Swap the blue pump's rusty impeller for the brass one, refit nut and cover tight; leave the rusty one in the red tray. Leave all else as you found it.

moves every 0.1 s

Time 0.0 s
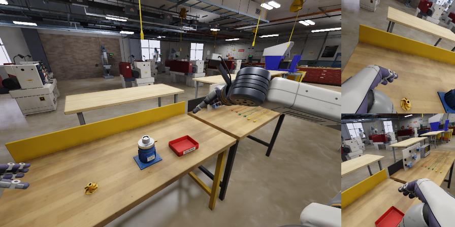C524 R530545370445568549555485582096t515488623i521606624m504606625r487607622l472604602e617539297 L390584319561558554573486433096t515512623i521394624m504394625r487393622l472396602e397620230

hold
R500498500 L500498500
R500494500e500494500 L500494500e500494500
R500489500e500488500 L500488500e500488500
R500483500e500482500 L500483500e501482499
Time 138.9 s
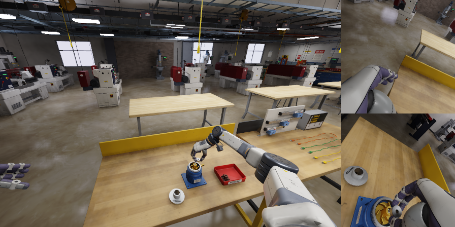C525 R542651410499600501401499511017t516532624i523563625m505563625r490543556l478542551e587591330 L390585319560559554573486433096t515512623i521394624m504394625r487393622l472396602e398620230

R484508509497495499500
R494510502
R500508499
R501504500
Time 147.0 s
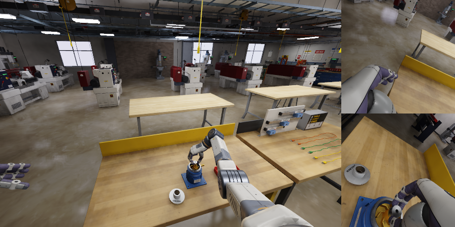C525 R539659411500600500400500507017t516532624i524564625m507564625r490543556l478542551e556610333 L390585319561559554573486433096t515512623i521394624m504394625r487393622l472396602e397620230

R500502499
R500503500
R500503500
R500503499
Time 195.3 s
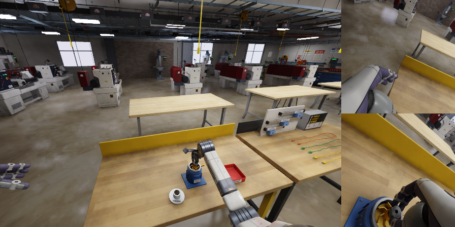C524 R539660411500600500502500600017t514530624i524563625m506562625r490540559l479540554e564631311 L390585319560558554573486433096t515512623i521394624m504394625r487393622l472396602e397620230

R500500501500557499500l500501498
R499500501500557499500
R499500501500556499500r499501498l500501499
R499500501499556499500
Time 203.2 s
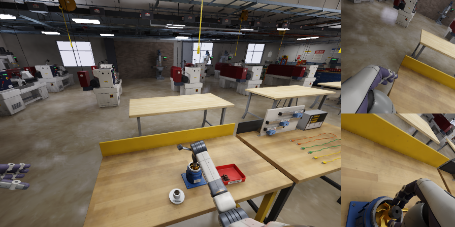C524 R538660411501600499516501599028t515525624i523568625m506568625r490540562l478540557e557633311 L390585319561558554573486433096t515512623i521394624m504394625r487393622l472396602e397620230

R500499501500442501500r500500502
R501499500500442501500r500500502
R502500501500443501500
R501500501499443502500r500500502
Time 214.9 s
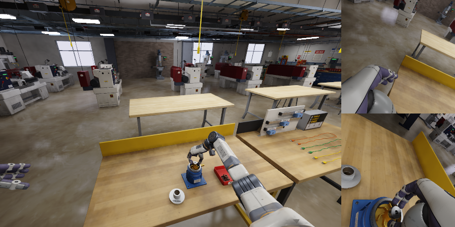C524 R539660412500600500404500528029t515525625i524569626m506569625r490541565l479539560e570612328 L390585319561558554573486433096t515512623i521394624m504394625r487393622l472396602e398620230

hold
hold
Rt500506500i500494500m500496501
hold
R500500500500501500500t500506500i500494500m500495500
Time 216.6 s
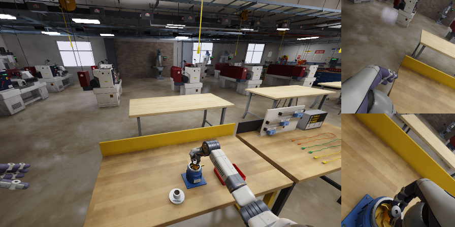C524 R539660411500600500463500593015t513531624i524562626m506560625r490541560l479540555e572627312 L390585319561558554573486433096t515512623i521394624m504394625r487393622l472396602e397620230

R499500500500523500500l500501498
R499500501500513500500m500489495l500501498
Rr499501498
hold
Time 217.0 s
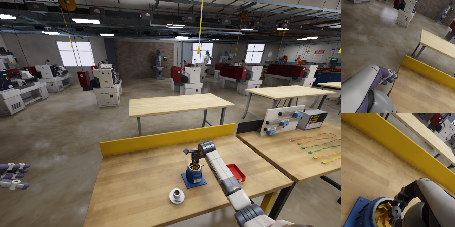C524 R539660412499600501490499599015t513531624i524562626m506560624r490542557l479541552e569629311 L390585319561558554573486433096t515512623i521394624m504394625r487393622l472396602e397620230

Rt508532487r499501499l500501499
hold
R499500501499504499500
R499500501499510499500
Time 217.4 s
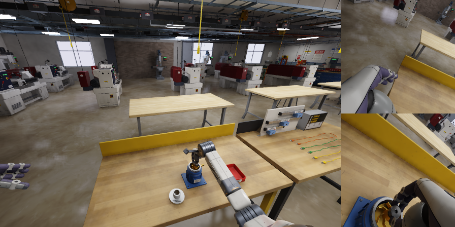C524 R539660412500600500492500600015t514531624i524562626m506560624r490542556l478542551e568629311 L390585319560558554573486433096t515512623i521394624m504394625r487393622l472396602e397620230

R499500501500516500500
R499500501500518500500
R499500501500518500500
R499500501499518500500
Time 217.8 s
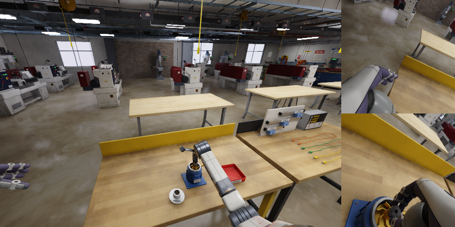C524 R539660412500600501515499599015t514531624i524562626m506560624r490542556l478542551e563631311 L390585319560558554573486433096t515512623i521394624m504394625r487393622l472396602e397620230

R499500501499518500500
R499500501499519500500
R499500501500519499500
R499500501500519499500
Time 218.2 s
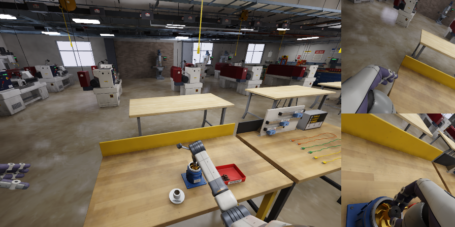C524 R539660411500600500539500592015t513531624i524562626m506560625r490542556l478542551e557632312 L390585319560558554573486433096t515512623i521394624m504394625r487393622l472396602e397620230

R499500501500518500500
R499500501499518500500t510532486r500501500
R500500501499518500500
R500500501499519500500
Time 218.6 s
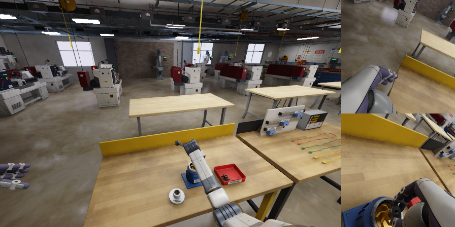C524 R539660411500600501560500580015t511531624i524561626m506561625r490543556l478542551e550631314 L390585319560558554573486433096t515512623i521394624m504394625r487393622l472396602e397620230

R500500501499517500500
R499500502499512500500
R500500500500499500500t513532487
hold
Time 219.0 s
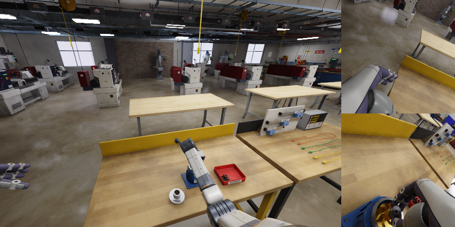C524 R539660411500600501571500570015t510532624i524561626m506561625r490543556l478542551e547631316 L390585319561558554573486433096t515512623i521394624m504394625r487393622l472396602e398620230

hold
hold
R500500501t513532486i496482493
Rt512528489i497484494m500490496
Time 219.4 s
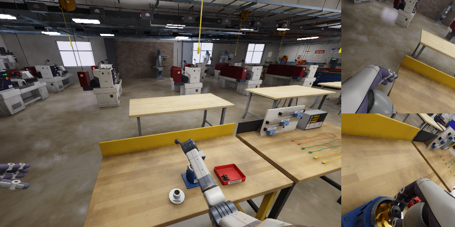C524 R539660411500600501569500573015t511531624i524562626m506561625r490543556l478542551e547631315 L390585319561558554573486433096t515512623i521394624m504394625r487393622l472396602e397620230

Rt505512497i499493498m500496498
R500500501499500500500t499500500i500501500m500501500
R500501501499498499500t499498500i500503500m500503500
R500501501499496499500t500496500i499505500m500504500
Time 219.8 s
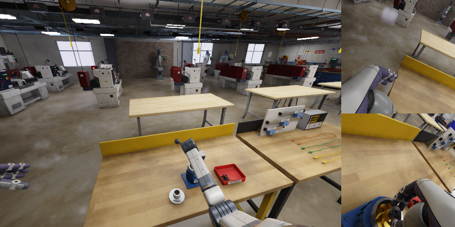C524 R539660411500600500567500574020t511528625i525564626m506563625r490543556l478542551e547631316 L390585319561558554573486433096t515512623i521394624m504394625r487393622l472396602e397620230

R500501501500490500500t502494499i499508499m500508500r500498503l501498502
R500500501500483500500t504494499i499505499m500505500r500497504l501498503
R500500500500472500500t503497500i500502500r500498506l500498506
R500500500500463500500t502500500l500499505
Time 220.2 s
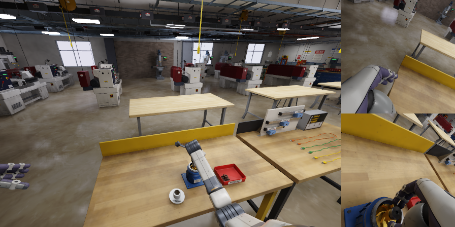C524 R539660412501600500544500590031t514523624i524569625m506569625r490540561l478539556e553632314 L390585319561558554573486433096t515512623i521394624m504394625r487393622l472396602e398620230

R501500500500470501500r500500503
R501499500500485501500t501502500r500500502
Rr500500502l501500502
Rr500500502
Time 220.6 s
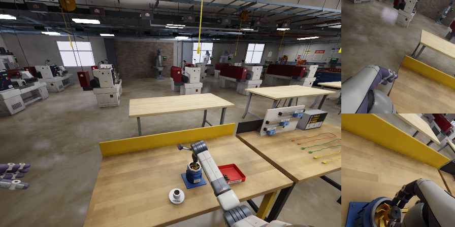C524 R539660412500600500525500597029t515525624i524569626m506569625r490540564l479539559e559632312 L390585319561558554573486433096t515512623i521394624m504394625r487393622l472396602e397620230

R499501500500500500500r500500502
Rt500504500i500494499m500496500
Rr500500501
Rt500504500i500494500m500496500
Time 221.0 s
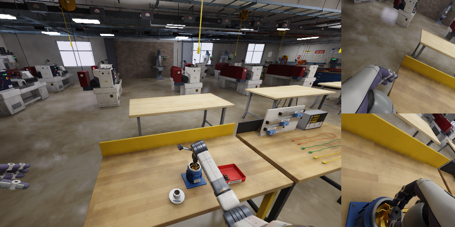C524 R539660412500600500525500597022t515527624i524564625m506565625r490540566l479539559e559632312 L390585319561558554573486433096t515512623i521394624m504394625r487393622l472396602e397620230

Rt500499500i500496500m500496500
Ri500496500m500496500
Ri499500500m500496500
Rm500495500
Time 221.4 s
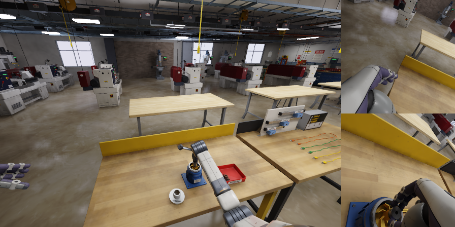C524 R539660412500600500525500597021t515526624i524562625m506561625r490540566l479539559e559632312 L390585319561558554573486433096t515512623i521394624m504394625r487393622l472396602e397620230

Rt500502500i499499500m500499500
Rt501514497i499492498m500495498r500500498l500500499
Rt502522493i499488496m499491495r500500497l500500497
R500500500500502500500t502521493l501500497
R500499500500506500500t502521493i498488496m500490495r500500497
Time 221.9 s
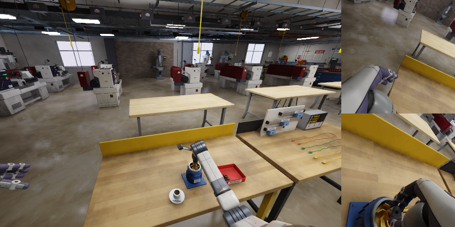C524 R539660412500600500526500596016t515529624i524560625m505560625r490540563l479539557e559632312 L390585319561558554573486433096t515512623i521394624m504394625r487393622l472396602e397620230

R500499500500510500500m500490496r500500497l501501497
R500499500500511500500
R500499500500512500500r500500497
R500500500500512500500r500501497l500500498
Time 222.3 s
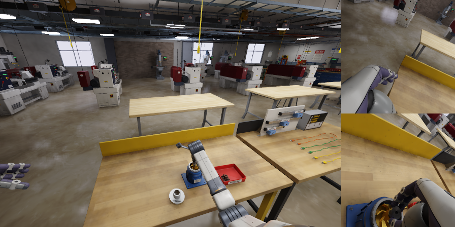C524 R539660412500600500539500592016t514529624i524560625m506560625r490540560l479540554e556632312 L390585319561558554573486433096t515512623i521394624m504394625r487393622l472396602e397620230

R500500500500512500500
R500499500500511499500r500501498l500500498
R500500500500511499500
R500500500500512500500
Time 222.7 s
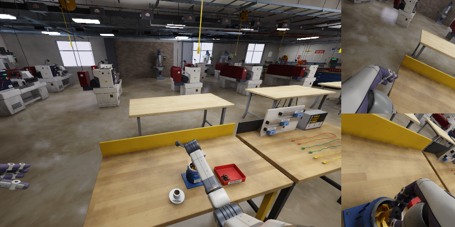C524 R539660412500600500553500585016t514529624i524560625m506560625r490541557l479540552e551632314 L390585319560558554573486433096t515512623i521394624m504394625r487393622l472396602e397620230

R500499500500512500500t504521493r499501499l500501499
R500500500500512500500
R500500500500512500500
R500500500500512500500
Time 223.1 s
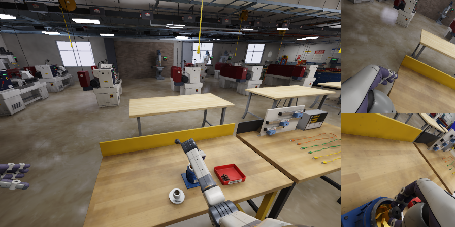C524 R539660412500600500568500573016t515529624i524560625m506560625r490542557l478541551e547631315 L390585319560558554573486433096t515512623i521394624m504394625r487393622l472396602e397620230

R500500500500511500500
R500499500500511500500
R500500500500512500500
R500500501500512500500t504523493i498488496r500501499l500501499
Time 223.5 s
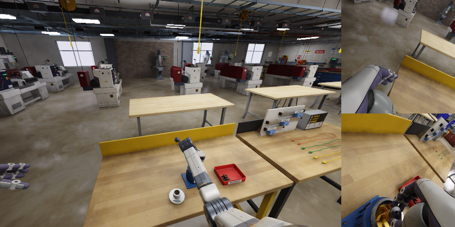C524 R539660412500600500579500561016t514529624i524560625m506560625r490542557l478541551e543629317 L390585319560558554573486433096t515512623i521394624m504394625r487393622l472396602e397620230

R500499500500510500500t505526491i498486495m500488495
R500499500500506500500t506529489i497485494m499487494
Rt507530488m499486493
Rt508530488m499485493
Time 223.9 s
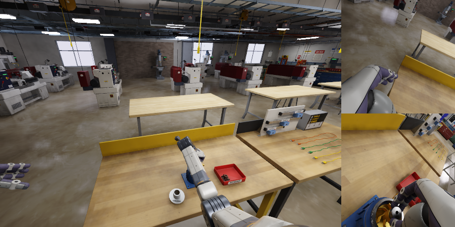C524 R539660412500600500583500556016t512529624i524559625m505560625r490543556l478542550e541628318 L390585319561558554573486433096t515512623i521394624m504394625r487393622l472396602e397620230

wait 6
Rt506519494i498491497m500491496
R500499500499500500500t501503499i500498499m500498499
R500499500499498500500t500498500i500502500m500502500
R500499500500495500500t500497500i500504500m500504500
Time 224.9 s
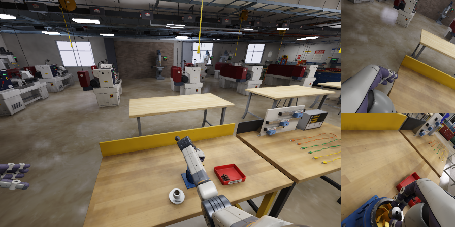C524 R539660412500600499582500557020t512527624i524561625m506562625r490543556l478542550e541628319 L390585319561558554573486433096t515512623i521394624m504394625r487393622l472396602e397620230

R500499499501489500500t501494500i500508500m500508500r500499501l500499501
R501500499500481500500t502495500i500508500m500507500r500499502l501497503e520507491
R501500500500467500500t502499500i500505500r500498506l500499504
R500500500500458500500m500501500r500499504l501498504
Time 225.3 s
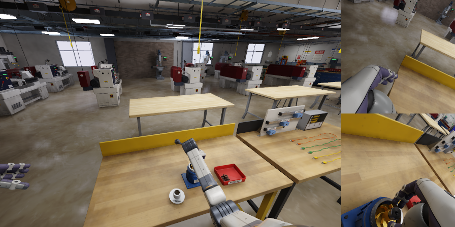C524 R539660412500600500565500576032t514522624i524569625m506569625r490541558l478540553e549631316 L390585319561558554573486433096t515512623i521394624m504394625r487393622l472396602e398620230

R500500500500469500500l501499505
R500500500500486500500t501501500r500498503
R499500500r500498503l501500503
Rr500499503
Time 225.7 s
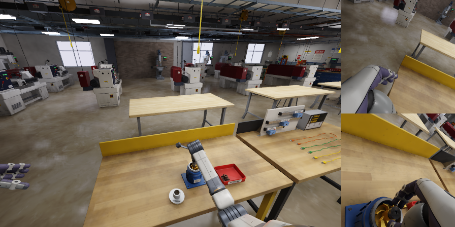C524 R539660412501600500541500591030t515524624i524569625m506569625r490539563l479539558e555632313 L390585319561558554573486433096t515512623i521394624m504394625r487393622l472396602e397620230

Rr500500502l500500501
Rl500500501
Rr500501501
R501501500r500501501
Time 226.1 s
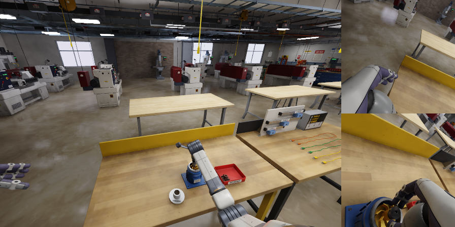C524 R539660412501600500541500591030t515524624i524569625m506569625r490539565l479539559e555632313 L390585319561558554573486433096t515512623i521394624m504394625r487393622l472396602e397620230

Rr500501501
hold
hold
hold
Rt500504500i500495500m500495500
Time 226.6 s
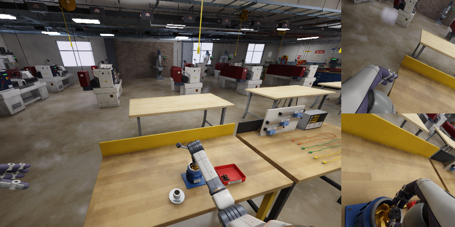C524 R539660412501600500541500591030t515524624i524569625m506569625r490540566l479539559e555632313 L390585319561558554573486433096t515512623i521394624m504394625r487393622l472396602e397620230

hold
Ri500495500m500495500
Rt500499500i500495500m500495500
Ri500495500m500495500
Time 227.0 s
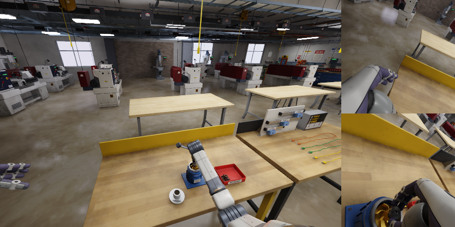C524 R539660412501600500541500591021t515526624i524563626m506562626r490540566l479539559e555632313 L390585319561558554573486433096t515512623i521394624m504394625r487393622l472396602e397620230

Ri500497500m500495500
Rm500499499
Rt501512497i499494498m499495497r500500499l500500499
Rt502523494i498489496m499490495r500500497l501500497
Rt502526492i497487495m499488495
Rt502521494i498488496m500490496r500500497l501501497
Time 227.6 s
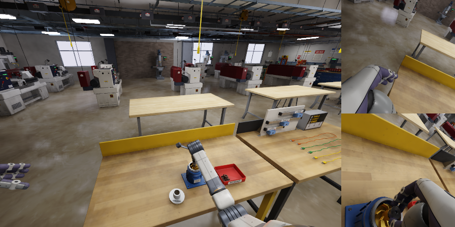C524 R539660412501600500541500591016t515529624i524561625m506559625r490540563l479539557e555632313 L390585319561558554573486433096t515512623i521394624m504394625r487393622l472396602e397620230

R500500500500504500500t502520494r500500497l501501497
R500500500500509500500
R500500500500512500500r500500497l500500498
R500500500500513500500
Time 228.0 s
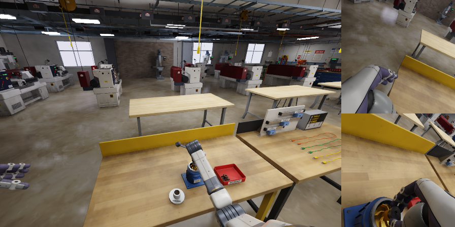C524 R539660412500600500550500587016t514528624i525560625m506559625r490540560l479540554e553632313 L390585319560558554573486433096t515512623i521394624m504394625r487393622l472396602e397620230

R500500500500513500500t504520494r500501497l500500498
R500500500500512500500
R500500500500512500500
R500500500500512500500t507523492i497488495m499489495r500501499l500501499
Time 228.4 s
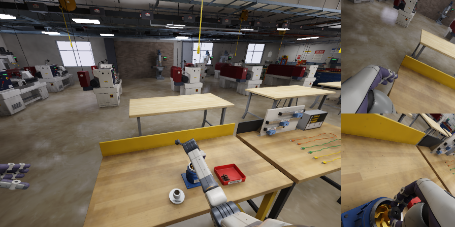C524 R539660412500600500562500578016t512529624i525560625m506559625r490541558l479540552e548631315 L390585319561558554573486433096t515512623i521394624m504394625r487393622l472396602e397620230

R500500500500512500500t508526490i496486494m499488494
R500500500500513500500t509529489i496485494m499486493r499501499
R500500500500513500500t510529489r499501499l500501499
R500500500500512500500
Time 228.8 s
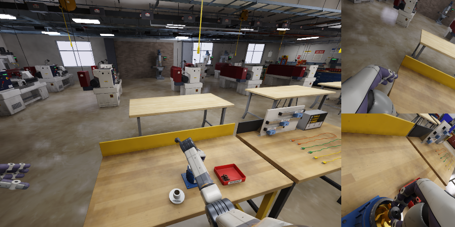C524 R539660412500600500576500565015t511529624i524560625m506558624r490542557l478541551e544630317 L390585319560558554573486433096t515512623i521394624m504394625r487393622l472396602e397620230

R499500501500509500500t511529489m499487494r500501499
R499500501500507500500
R499500501500505500500
R500500501500504500500t512529489
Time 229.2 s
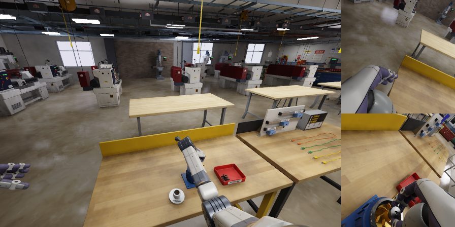C524 R539660412500600500582500557015t510529624i524560625m506558625r490543556l478542551e541628319 L390585319560558554573486433096t515512623i521394624m504394625r487393622l472396602e397620230

R500500501500504500500
R500500501500504500500t513529489
R499500501500505500500
R499500501500505500500t514530488i497484494
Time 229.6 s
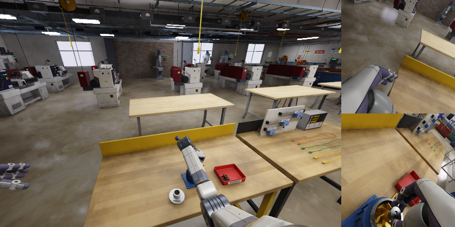C524 R539660412500600500585500552015t510529624i523560625m506558625r490543556l478542551e540628319 L390585319561558554573486433096t515512623i521394624m504394625r487393622l472396602e397620230

R499500501500504500500
R499500501500504500500
R500500501500504500500
R500500501500505500500
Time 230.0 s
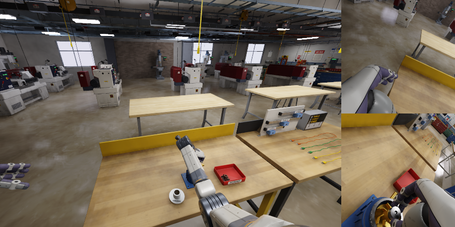C524 R539660412500600500588500548015t511529624i523560625m506558625r490543556l478542551e539627320 L390585319561558554573486433096t515512623i521394624m504394625r487393622l472396602e397620230

Rt515530488
hold
hold
Rt508516496i499491497m500493497
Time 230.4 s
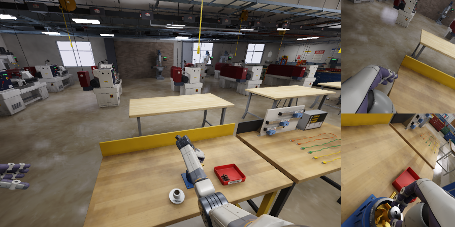C524 R539660412500600500589500545015t512529624i523560625m506558625r490543556l478542551e538626321 L390585319561558554573486433096t515512623i521394624m504394625r487393622l472396602e397620230

R499499502t499500500i500499500m500501500
Rt499498500i500502500m500502500
R499498501500499500500t500496500i499504500m500504500
R499495500500494500500t503491500i500512500m500512500r500499502l500499501
